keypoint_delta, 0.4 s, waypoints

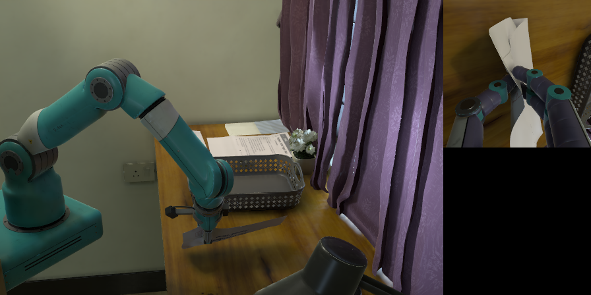R -34 673 1071, -7 86 51, -12 -51 85, 0, tips 0 -8 123, 10 2 124, -10 2 124. Camera 755, 0 40 92, 100 0 0

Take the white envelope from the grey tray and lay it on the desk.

R499530501501501499501501499t500509496i500493497m500494496
